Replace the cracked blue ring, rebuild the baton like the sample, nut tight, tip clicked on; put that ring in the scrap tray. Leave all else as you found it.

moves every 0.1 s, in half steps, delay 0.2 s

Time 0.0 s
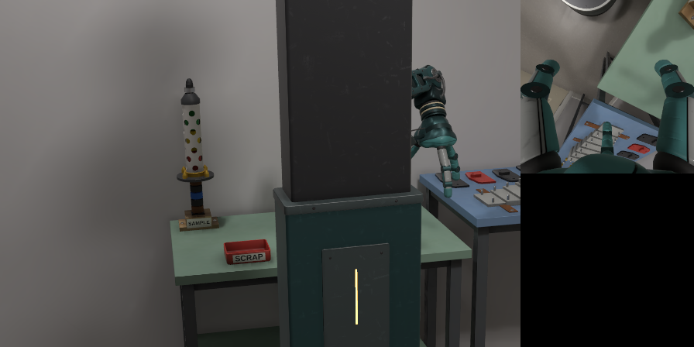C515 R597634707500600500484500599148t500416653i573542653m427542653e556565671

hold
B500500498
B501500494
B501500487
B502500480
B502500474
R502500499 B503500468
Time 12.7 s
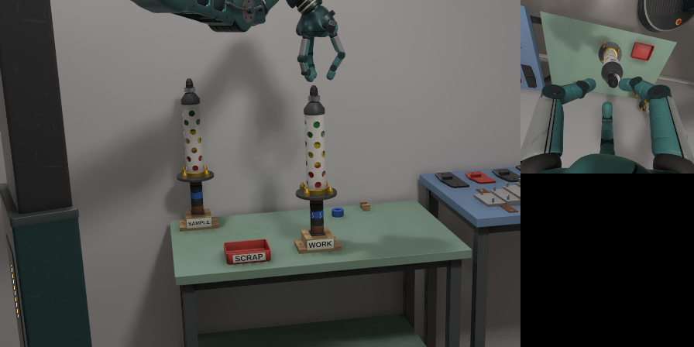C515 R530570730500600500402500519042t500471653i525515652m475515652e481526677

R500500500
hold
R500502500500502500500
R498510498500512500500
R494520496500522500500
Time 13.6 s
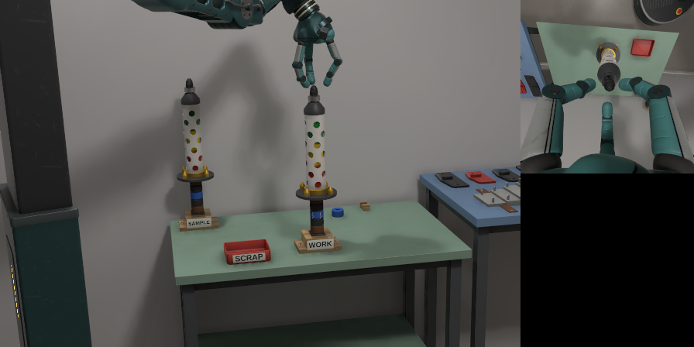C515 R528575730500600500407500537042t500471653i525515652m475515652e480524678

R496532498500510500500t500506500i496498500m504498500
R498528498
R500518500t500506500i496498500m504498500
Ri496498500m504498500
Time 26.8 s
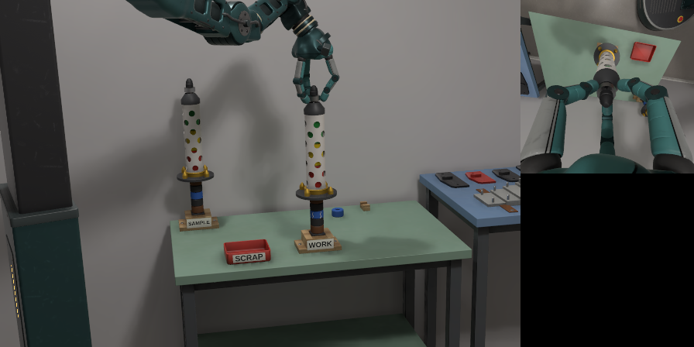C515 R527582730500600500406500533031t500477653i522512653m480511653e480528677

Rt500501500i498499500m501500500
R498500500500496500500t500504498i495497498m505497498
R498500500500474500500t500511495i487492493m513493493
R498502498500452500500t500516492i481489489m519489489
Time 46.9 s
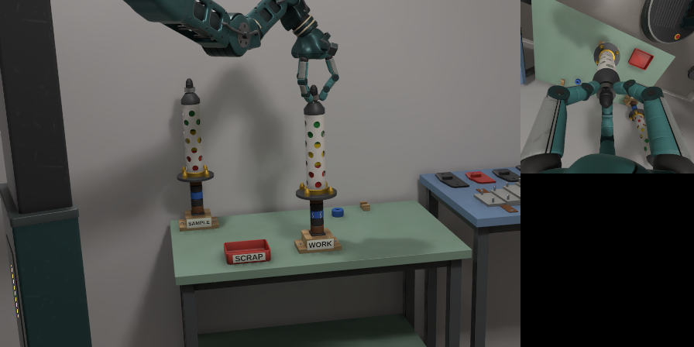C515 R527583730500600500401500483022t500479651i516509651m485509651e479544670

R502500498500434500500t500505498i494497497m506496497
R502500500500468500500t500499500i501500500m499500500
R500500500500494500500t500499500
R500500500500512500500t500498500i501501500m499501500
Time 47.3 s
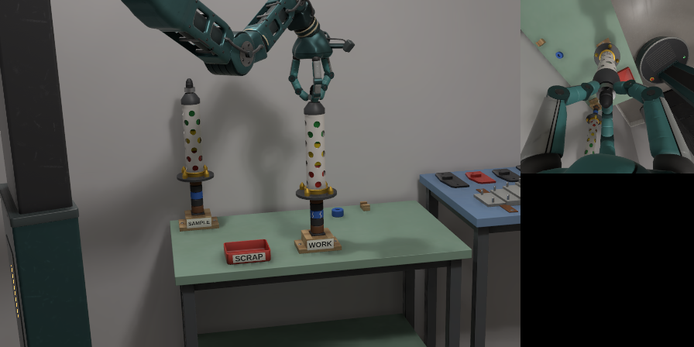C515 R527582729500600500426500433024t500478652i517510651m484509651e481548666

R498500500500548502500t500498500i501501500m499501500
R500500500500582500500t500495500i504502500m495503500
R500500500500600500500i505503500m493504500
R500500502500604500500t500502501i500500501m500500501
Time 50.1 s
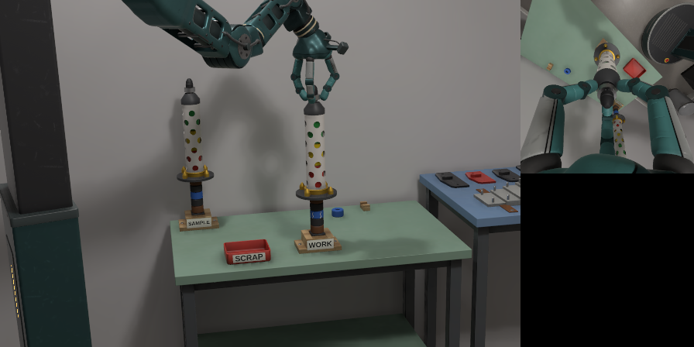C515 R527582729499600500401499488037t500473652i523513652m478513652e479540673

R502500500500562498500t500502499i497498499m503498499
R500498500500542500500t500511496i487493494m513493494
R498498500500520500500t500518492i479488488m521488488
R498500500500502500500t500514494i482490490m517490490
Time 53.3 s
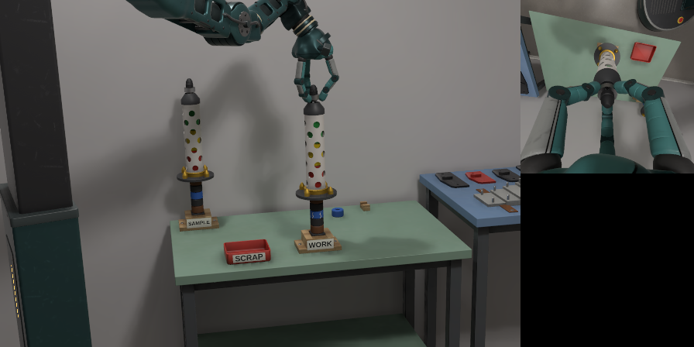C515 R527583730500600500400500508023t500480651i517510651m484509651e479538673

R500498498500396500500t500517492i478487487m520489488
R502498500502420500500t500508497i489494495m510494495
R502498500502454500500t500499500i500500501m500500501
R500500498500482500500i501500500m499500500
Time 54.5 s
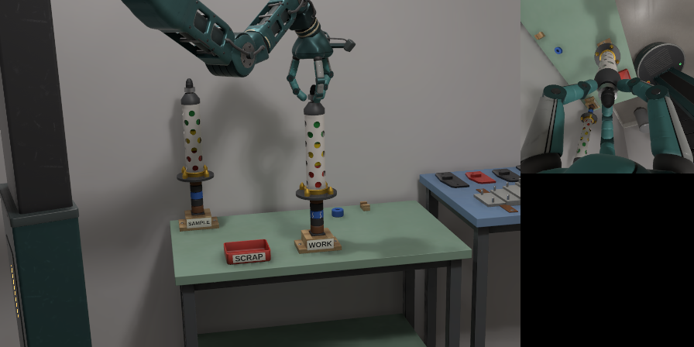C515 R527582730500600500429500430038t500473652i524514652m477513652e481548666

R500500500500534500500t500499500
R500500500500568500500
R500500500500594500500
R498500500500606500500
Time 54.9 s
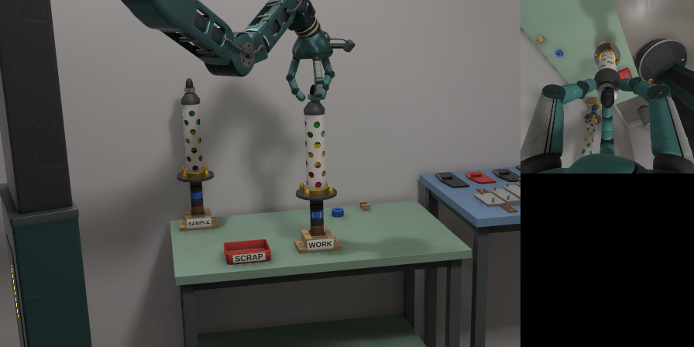C515 R527582730500600500418500443040t500472652i525514652m476514652e479547668

R500498502500598500500t500505500i496498500m504498500
R500498502500582500500
R502500500500572500500t500505500i496498500m504498500
R500500500500554500500t500504500i496498500m504498500
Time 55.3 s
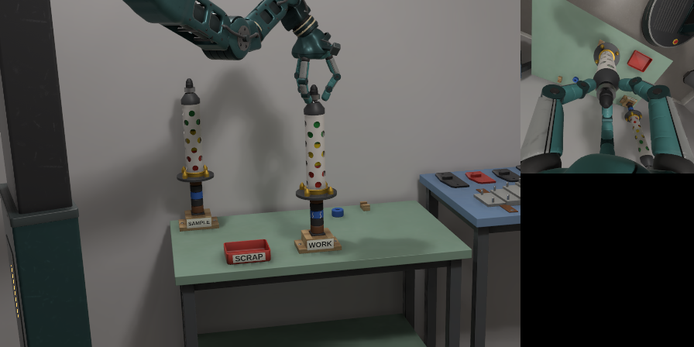C515 R527582730500600500401499510036t500474652i523513652m477513652e479535675

R500498500500532500500t500506498i493496497m507496497
Rt500513494i484491492m516491492
R498500500500496500500t500514493i482490490m517490491
R498498500500474500500t500513494m515491492
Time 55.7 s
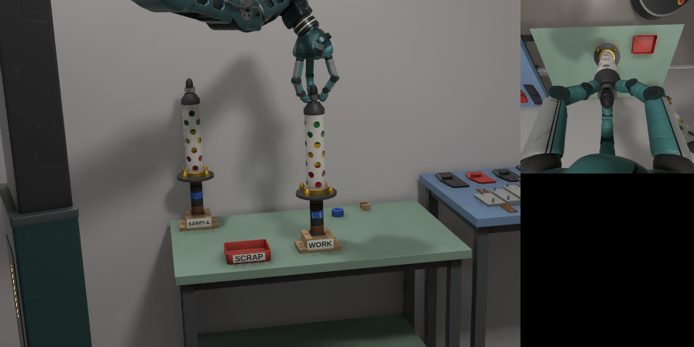C515 R527582730500600500409499542026t500479652i519511652m482510651e480523679

R500498500500448500500
R500498498500432500500
R500498498500416500500
R500498498500402500500
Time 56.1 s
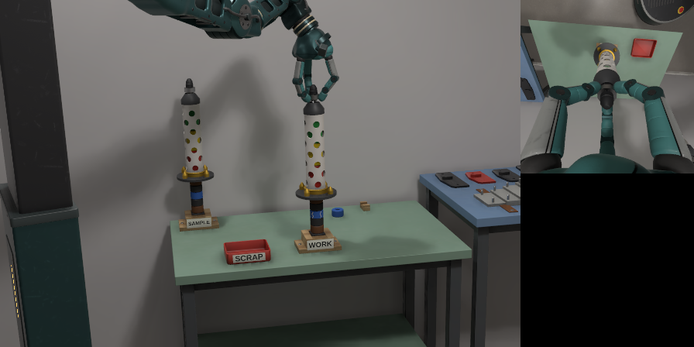C515 R527583730499600500402499519024t500480651i518510651m483510651e479536675

R500498498500396500500t500514494i483490491m516491491
R500498498500400498500t500513495i484491492m515491492
R502498500502426498500t500505498i493496497m506496497
R502498500502460500500t500499500i501500500m499500500
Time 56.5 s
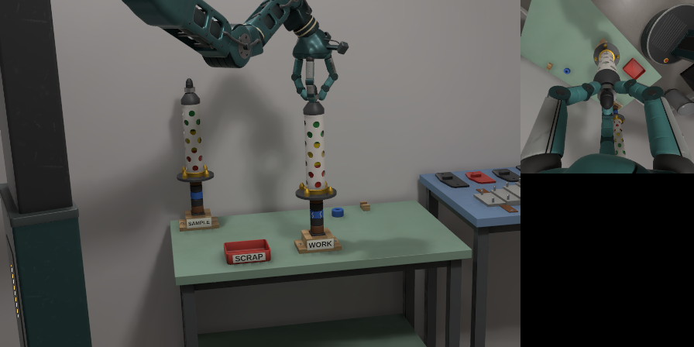C515 R527583729500600499417499445023t500480651i518510651m483510651e480547667

R500500500500490502500t500499500
R498500500500508500500t500498500i501501500m499501500
R498500500500540500500i501501500m498501500
R498500500500576500500t500496500i503502500m497502500
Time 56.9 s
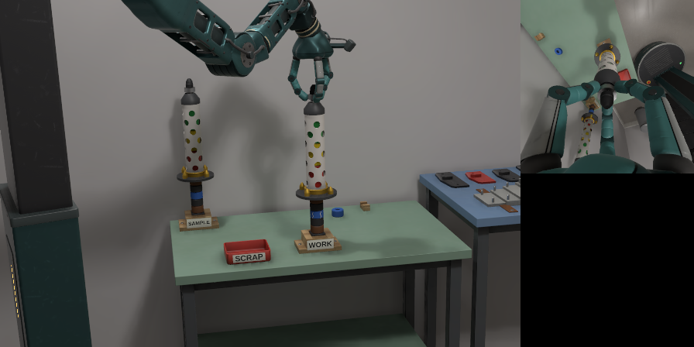C515 R527582730500600500427500432027t500478652i519511652m482511651e481548666

R500500500500600500500
R500500500500606500500t500501500i500500501m499500501
R500500500500596500500t500504500i497498500m502499501
R500498500500578500500i496498500
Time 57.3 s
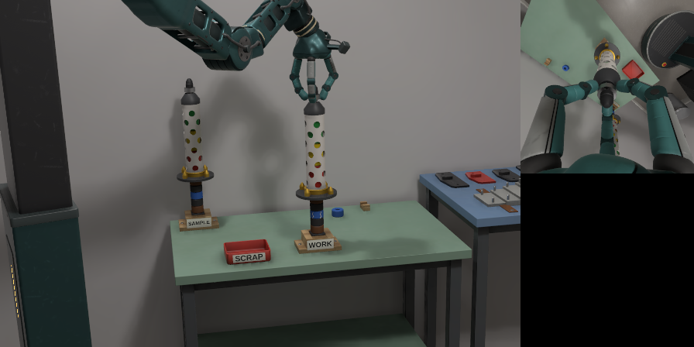C515 R527583729500600500402500481034t500474652i522513652m479512651e479541672

R500500500498568500500t500501500i498499499m501499500
R500498500498550500500t500506497i491495496m508495496
R500498500500528498500t500513493i482490490m517490490
R498500500500508500500t500519490i477487485m523487485
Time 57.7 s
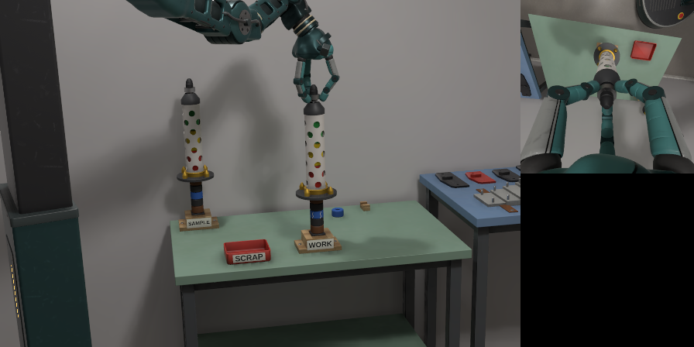C515 R527582730499600500407500536028t500478652i519511652m481511652e480525678

R498498500500492500500i478487486m521488487
R500498500500468500500
R500498498500444500500t500517492
R500498498500430500500
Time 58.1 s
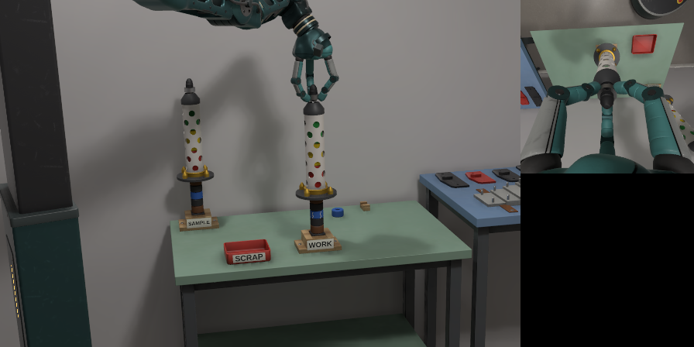C515 R527583730500600500407500538023t500480651i517510651m483510650e480528677

R500498498502414500500
R500498498502400500500
R500498498500396500500
R500498500500402500500t500513494i483490490m516491491
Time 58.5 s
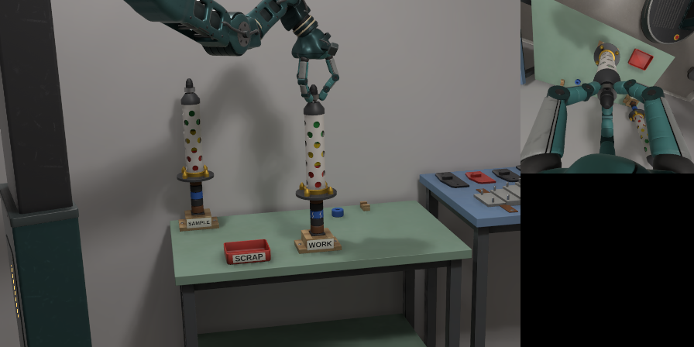C515 R527583730500600500401500484023t500480651i517510651m483510650e479544670

R502498500500434500500t500504498i494496497m506497497
R502498500502468500500t500499500i501500500m499500500
R500498500500494500500t500499500
R498500500500512500500t500499500i501501500m499501500
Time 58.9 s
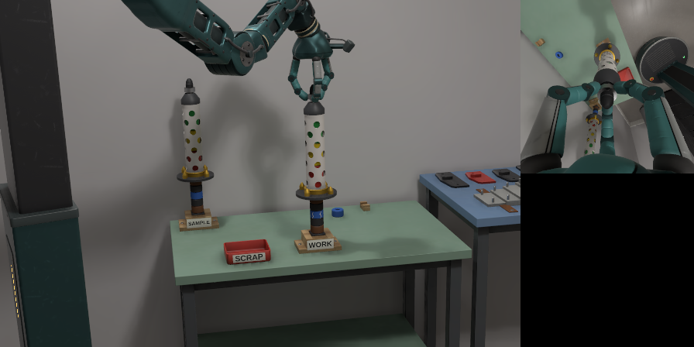C515 R527582730500600500426500432024t500479651i518510651m483510651e481548666

R498500500500548500500t500498500i501501500m498501500
R500500498500582500500t500497500i502501500m498501500
R500500500500600500500
R500500502500604500500t500500501i500500501m499500502
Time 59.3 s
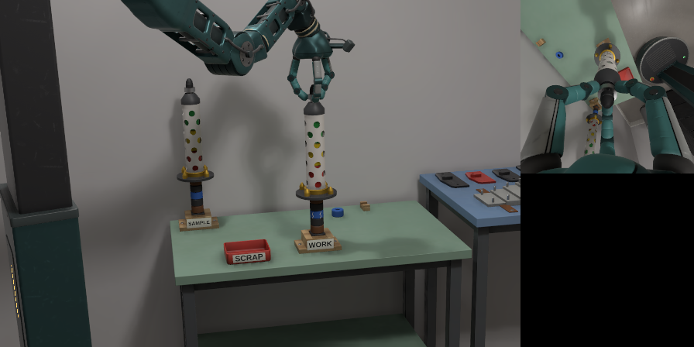C515 R527582729500600500414500449029t500477651i520511651m481511651e479546668

R500500500500592500500t500502501i498499501m501499501
R500498500500578498500t500503501m502499501
R500500500500566500500t500502500i497498499m504498499
R500498500500546500500t500510495i487492493m513492493
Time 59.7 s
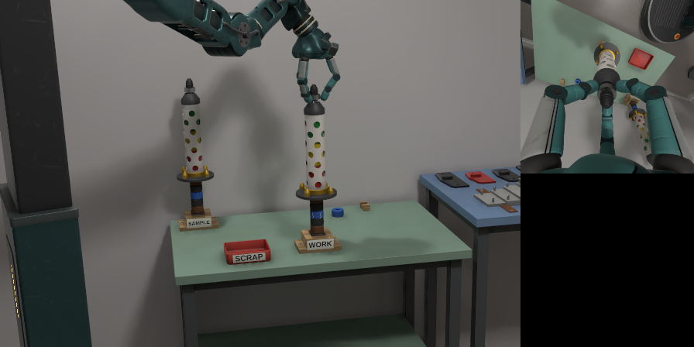C515 R527583729500600500401500515030t500476652i520511652m480511652e479533675

R500500500500524500500t500517491i478488487m521488487
R498500500500504500500t500513494i484491491m516491491
R498498500500488500500i484491491m516491491
R498498500500464500500m517490491
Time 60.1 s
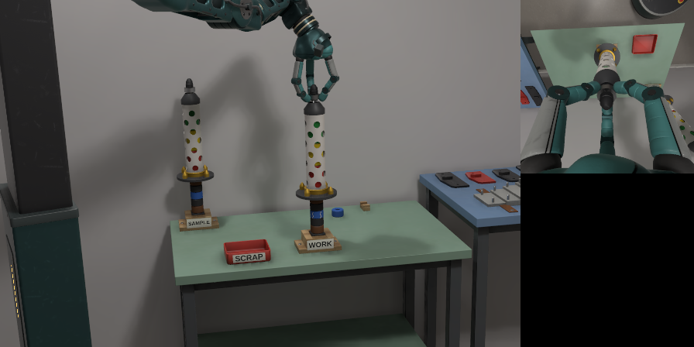C515 R527583730500600500409500543023t500480651i517510651m483510651e480524678

R500498500500442500500i483490491
R500498498500426500500t500513494i483490490m518489490
R500498498500410500500i482490490m519489489
R500498498500398500500t500514494
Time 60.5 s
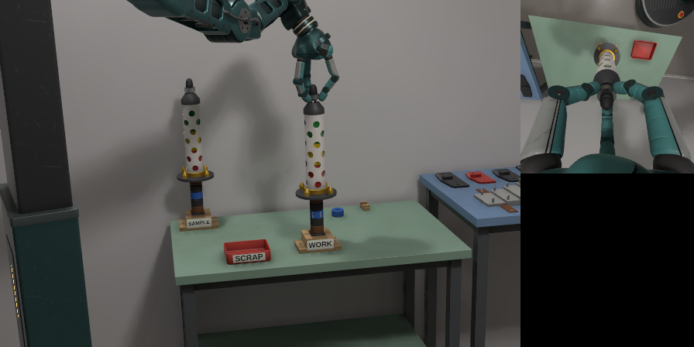C515 R527583730500600500401500514023t500479651i517510651m483510651e479537674

R502498498500394500500t500515493i481489489m520488488
R502498498500408500500t500510496i487493493m514492493
R502498498500440500500t500502499i497498499m503498499
R500498500502474500500t500499500i501500500m499500500
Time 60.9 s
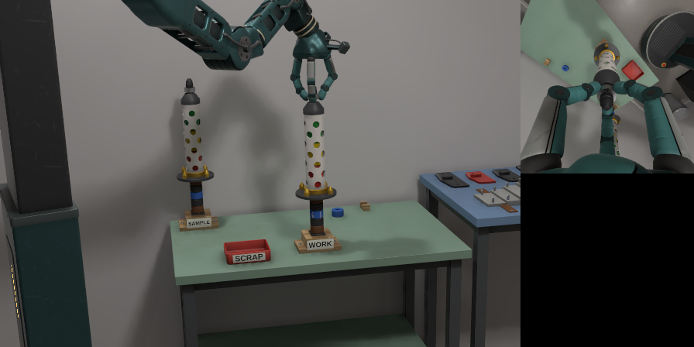C515 R527583730500600500416499446023t500480651i517510651m483510651e480547667

R498498500502498500500t500499500i501501500m499501500
R498500500500520500500t500498500i501501500m499501500
R498500500498554500500t500498500i501501500m498501500
R498500500498586500500t500497500i502501500m498501500
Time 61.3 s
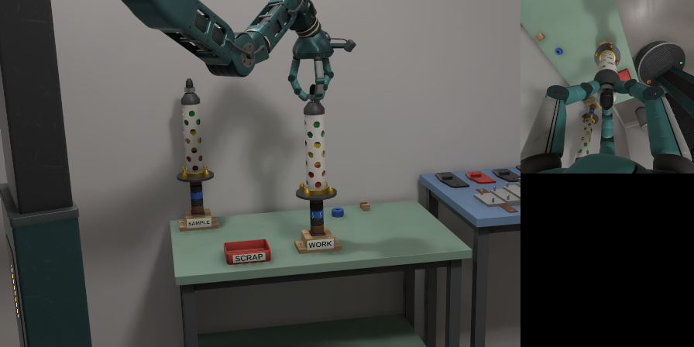C515 R527582729500600500426500433028t500478651i519511651m481511652e480548666

R498500500500604500500i502501499
R500500502500602500500t500502501i499499501m502499501
R502500502500588498500
R502498500500574498500t500503501
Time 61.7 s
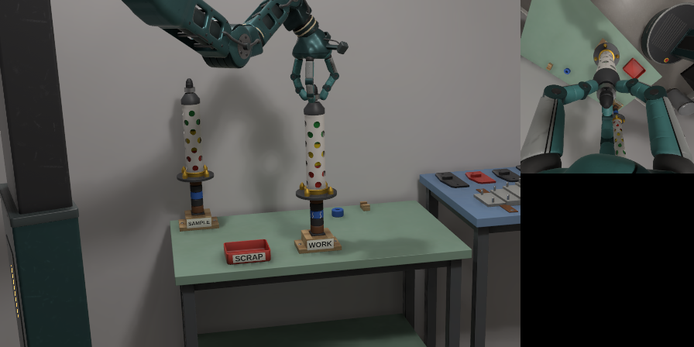C515 R527583730499600500400499497032t500475652i521512651m480512652e479539673

R500500500500562500500t500505498i494496497m507496497
R500498500500542500500t500514494i483490491m517490491
R498498500500520500500t500516493i480489489m520489489
R498498500500502500500i482490490m518490490
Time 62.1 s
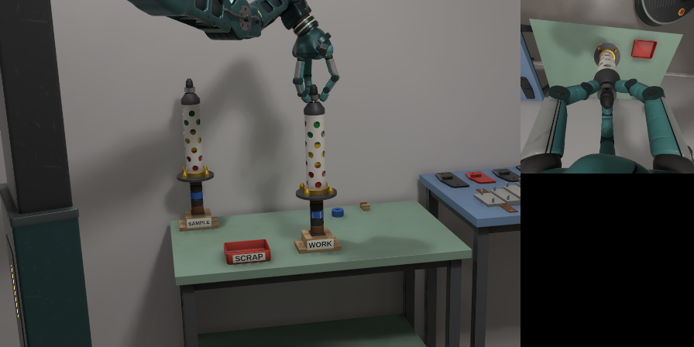C515 R527583730500600500407500538025t500478652i518510652m483510652e480524678

R498498498500484500500t500514494i484491492m516491492
R500498498500458500500t500513494i485491492m514492492
R500498498500438500500t500512495i486492493m513492493
R500498498500422500500t500511495i487492493m512492493
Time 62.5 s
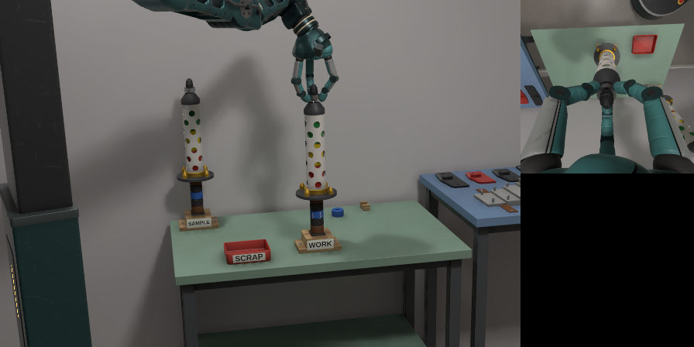C515 R527583730500600500406500535023t500479652i517510651m484509651e479530677

R500498498500408500500i488492494m512493494
R500498498500398500500i488493494m511493494
R502500498500396500500i489493494m511493494
R502498500500414500500t500506498i494496497m506496497
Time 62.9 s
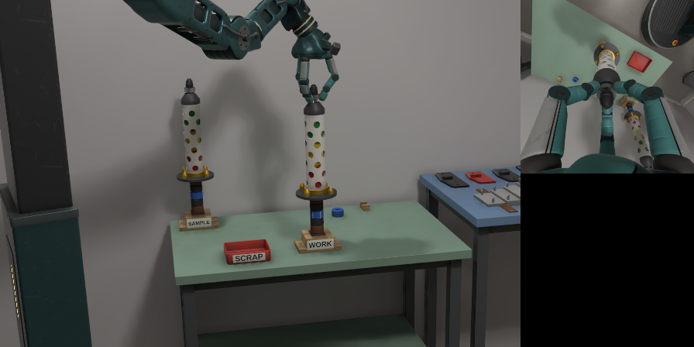C515 R527583730500600500403500476023t500479652i517510652m484509652e479544670

R502498500502448500500t500501500i499500500m501500500
R500500500502476500500t500499500i501500500m499500500
R500500500500492500500t500499500i501501500m499501500
Rt500498499i501501499m499501499
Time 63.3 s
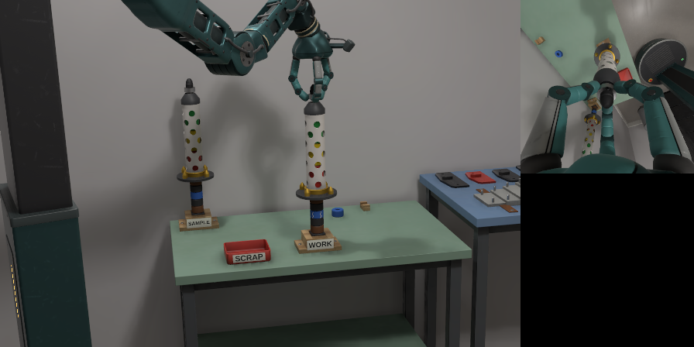C515 R527582730500600500427500432025t500478652i518510652m483510652e481548666

Rt500497500i502501500m498501500
Rt500495500i505503500m494503500
Ri506503500
Ri504502500m495503500
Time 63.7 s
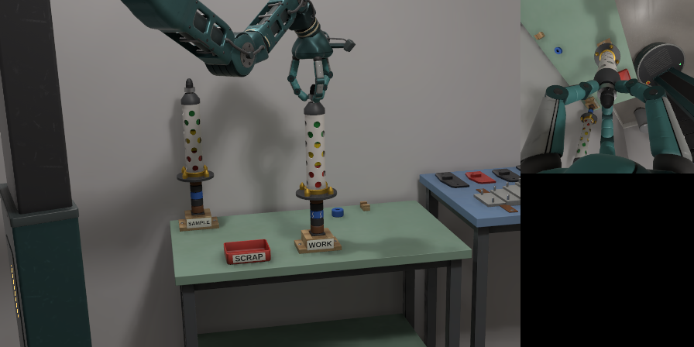C515 R527582730500600500428500430033t500474652i521512652m480511652e481548666

hold
R500500498500506500500
R500500498500518500500
R498500500500548500500
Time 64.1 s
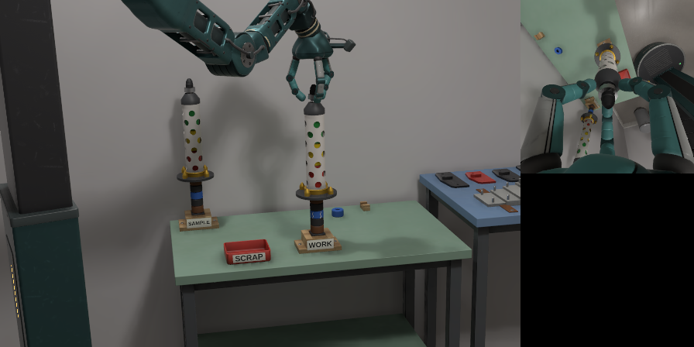C515 R527582729500600500427500431041t500472652i525514652m475514652e481548666

R498500500500580500500
R500500500500600500500
R500500502500604500500t500502500i499499500m501499500
R500498502500592500500t500504500i497498500m503498500
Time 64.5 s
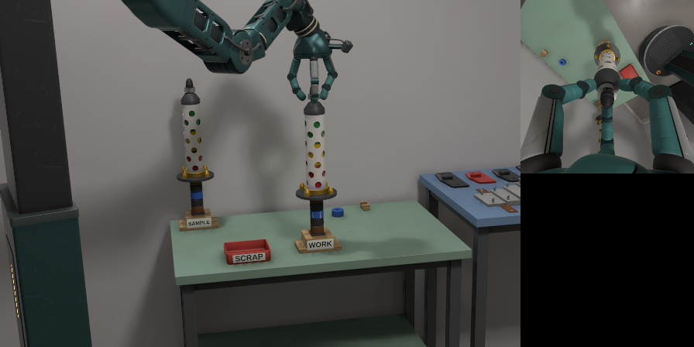C515 R527583729500600500406500465041t500472652i525514652m475514652e479544670

R500498500500576500500t500504501i497498501m503498501
R502500500500566500500t500504500i497498500m503498500
R500500500500546500500t500504500i496498500m504498500
R500498500500524500500t500503499i497498499m503498499
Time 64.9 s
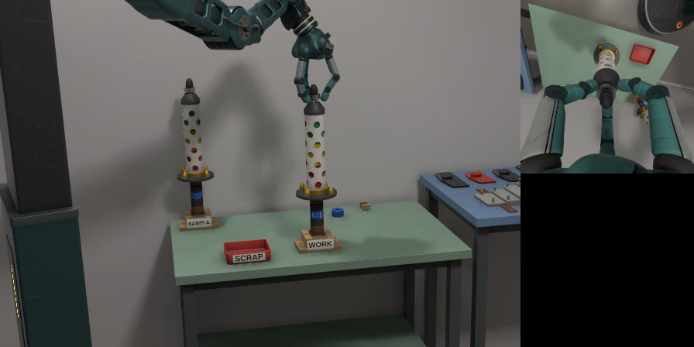C515 R527583729499600500404499527034t500476653i522513652m478513652e480529677

R498500500500504500500t500509496i490494495m510494495
R498500500500488500500t500515493i482489490m518490490
R498502500498464500500
R500500500500442500500i485491492m514492492
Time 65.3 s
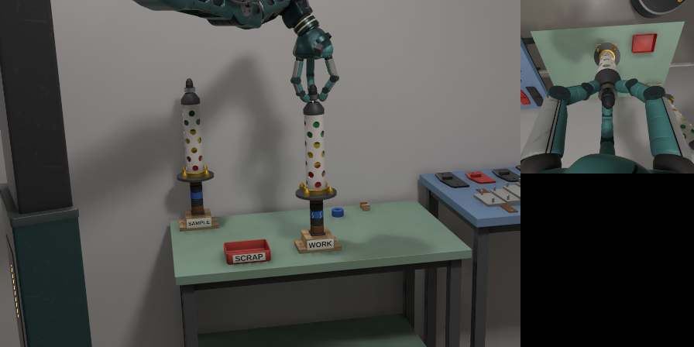C515 R527582730500600500408500539024t500480651i518510651m483510650e480526678

R500500498500426500500
R500500498500410500500m514492493
R500500498500398500500
R500500498500396500500i484491491m515491492
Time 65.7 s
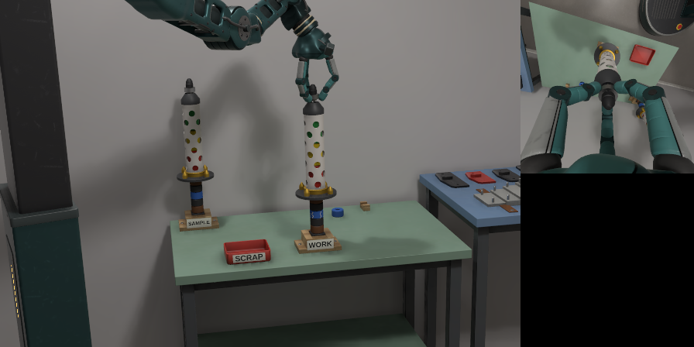C515 R527583730500600500400500498023t500481651i518510651m483510650e479541672

R500500498500408500500t500509496i489494495m510494495
R502500500502440500500t500502499i497498499m502499499
R502500500502474500500t500499500i501500500m499500500
R500500500500498500500t500499500i501501500m499501500
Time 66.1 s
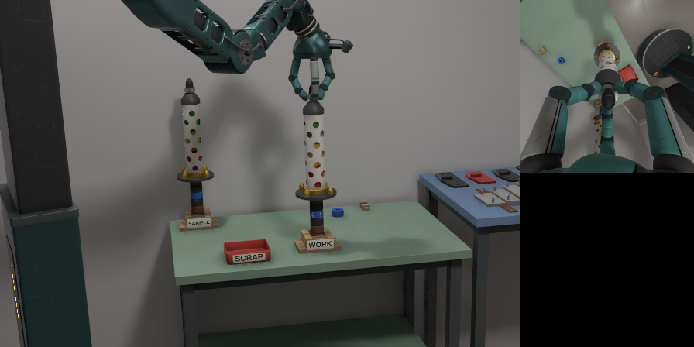C515 R527582730500600500424500436024t500480651i518510651m483510650e480548666

R498500500500520500500t500498500i502501500m499501500
R498500500500554502500t500498500i502501500m498501500
R500500500500586502500t500496500i503502500m497502500
R500500500498604500500m498501500
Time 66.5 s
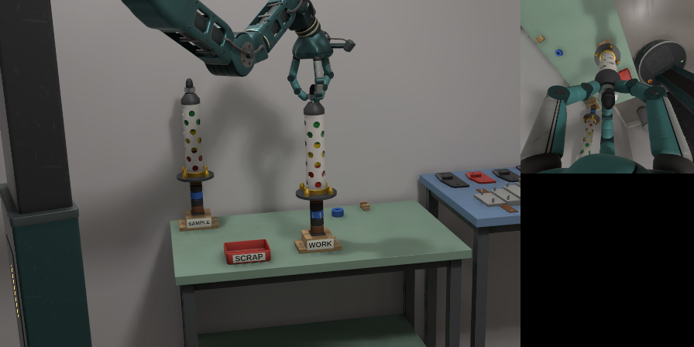C515 R527582730500600500421500439029t500478652i520512651m481511651e480547667

R498498500498602498500t500503501i498499501m501500502
R500498502500588498500t500503501i498499501m501499502
R500500502500574498500t500504500i497499501m502499501
R500500500500562500500i498499499m502499499
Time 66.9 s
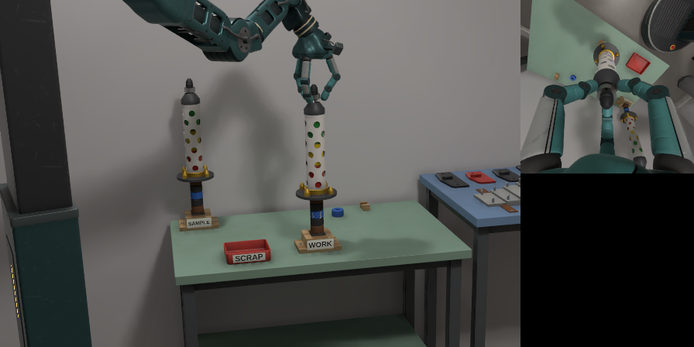C515 R527582729500600500400500505032t500476652i522512652m479512652e479536674

R500498500500542500500t500510496i488493494m512493494
R500498500500520500500t500517492i479488488m521488488
R498500500500502500500t500514493i483490491m516491491
R498498500500484500500i485491492m515491492
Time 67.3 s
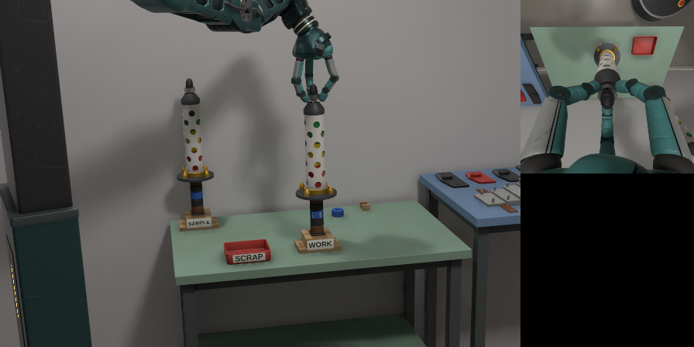C515 R527583730500600500409500542024t500480652i518510651m483510651e480523679

R498498498500458500500
R500498498500438500500t500514494
R500498498500422500500i484491492
R500498498500408500500t500515493i484490491m516490491
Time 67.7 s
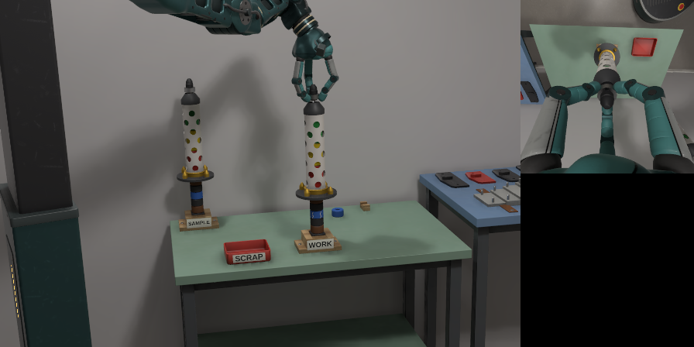C515 R527583730500600500403500524023t500480652i518510651m484509651e479534675

R500498498500398500500
R502500498500396500500i483490491
R502498500502414500500t500509496i490494495m509494495
R502498500502448500500t500501500i499499500m501499500
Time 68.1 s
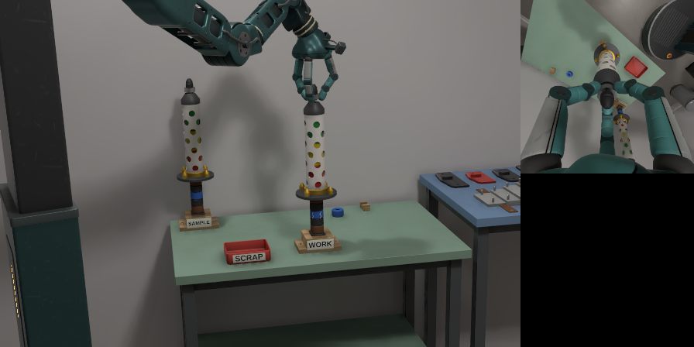C515 R527583730500600499409500458023t500480652i518510651m484509651e479546668

R500500500500478500500t500499500i501500500m499500500
R500500500500500500500t500499500i501501500m499501500
R498500500500526502500t500498499i501501499m499501499
R498500500500562502500t500498500i502501500m498501500
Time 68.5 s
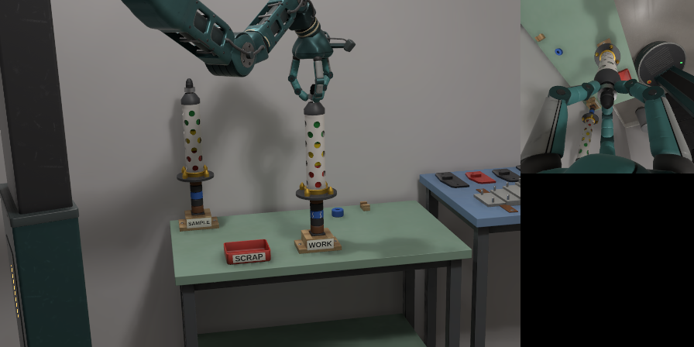C515 R527582730500600500428500431027t500478652i519511652m482510651e481548666

R500500500500592500500t500495500i505503500m495503500
R500500500498606500500t500495500i504503501m495503501
R500500500498600498500t500504500i498499501m502499501
R500498502500586498500t500504500i498499501m502499501
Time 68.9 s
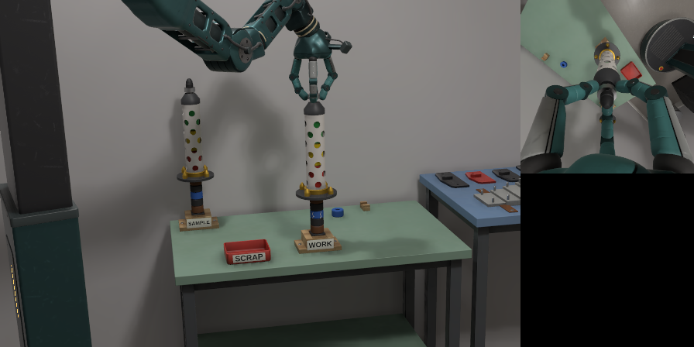C515 R527583729499600500404499473034t500474652i522513651m479512651e479542671

R500500500500572498500t500504501i497498501m503498501
R500498500500558500500t500501500i498499500m502499500
R500500500500538500500t500508497i489494496m510494496
Rt500516492i480489489m519489489
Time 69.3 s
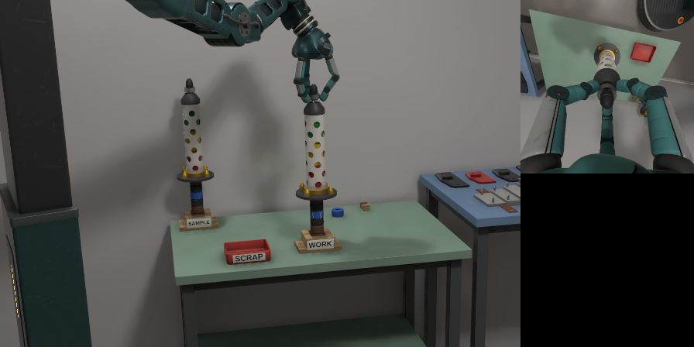C515 R527583730500600500405500531030t500477653i521512653m480511653e480527678

R498500500500498500500t500518492i479488488m521488488
R498500500500478500500t500516493i481489489m519489489
R500500498500454500500t500516493i480488489m519489489
R500500498500436500500t500515493i481489489m518489490
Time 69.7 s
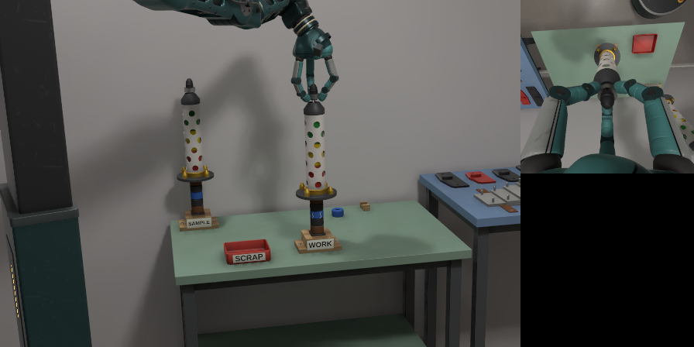C515 R527582730500600500408500540023t500480651i518510651m484509651e480527678

R500500498500420500500t500514493i482490490m517490490
R500500498500404500500t500513494i483490491m516491492
R500500498500396500500i484491491m515491492
R502498498500396500500t500512495i485491492m514492493
